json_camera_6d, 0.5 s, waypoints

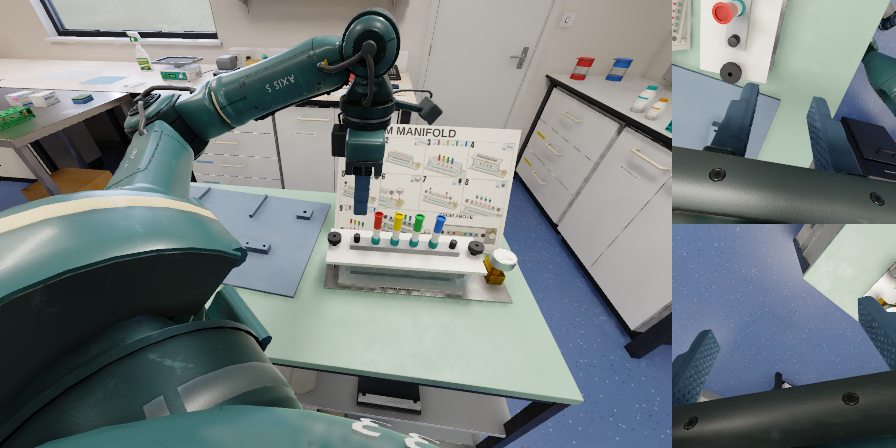R 356 8 99, 0 76 64, -68 -48 56, 110. L 40 -41 442, 0 76 65, -9 65 -76, 40. Base. Head 47 40. Camera 512, 0 -77 -64
{"right": {"position": [0.356, 0.008, 0.099], "rotation": [-0.737, 0.435, -0.518, -0.676, -0.475, 0.563], "gripper": 0.110}, "left": {"position": [0.040, -0.041, 0.442], "rotation": [0.996, 0.059, -0.072, -0.094, 0.648, -0.756], "gripper": 0.040}, "base": [0.000, 0.000, 0.000], "head": [0.827, 0.699]}

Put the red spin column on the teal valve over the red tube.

{"right": {"position": [0.356, 0.007, 0.099], "rotation": [-0.737, 0.435, -0.517, -0.676, -0.476, 0.563], "gripper": 0.110}, "left": {"position": [0.035, -0.039, 0.433], "rotation": [0.996, 0.061, -0.071, -0.093, 0.642, -0.761], "gripper": 0.040}, "base": [0.000, 0.000, 0.000], "head": [0.825, 0.699]}
